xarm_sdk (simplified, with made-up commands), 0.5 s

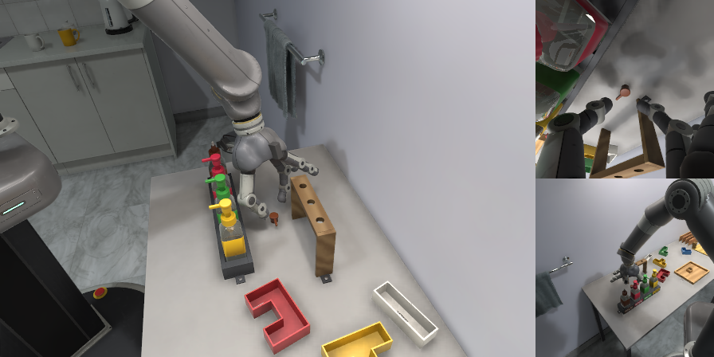R 398 476 62, 25 -1 -97, 2 100 0, 40, tips 0 -33 176, 30 124 157, 0 30 178, -30 124 157. Base. Camera 770 63 578, -53 57 -63, 77 63 -7
arm.set_servo_cartesian([398.2, 475.7, 61.7, -179.9, 14.3, 179.1])
arm.set_gripper_position(225)
arm.move_thumb(0.0, -33.1, 176.0)
arm.move_index(30.3, 124.2, 156.6)
arm.move_middle(0.0, 30.5, 178.0)
arm.move_ring(-30.3, 124.5, 157.2)
base.move(0.0, 0.0, 0.0)

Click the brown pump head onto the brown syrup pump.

arm.set_servo_cartesian([397.7, 475.6, 51.4, -180.0, 14.4, 178.2])
arm.set_gripper_position(168)
arm.move_thumb(0.0, -28.1, 176.0)
arm.move_index(30.3, 124.5, 157.4)
arm.move_middle(0.0, 25.5, 178.0)
arm.move_ring(-30.3, 124.6, 157.5)
